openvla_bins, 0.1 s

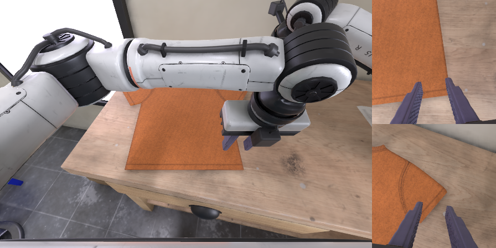R 223 -145 533, -1 23 97, 100 -1 1, 44. L 128 52 396, 0 44 90, 100 0 0, 44. Base. Head 0 52. Camera 584, 0 -62 -79

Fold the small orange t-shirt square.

128 126 137 128 128 128 87 130 132 131 128 128 128 87 128 128 128 128 128
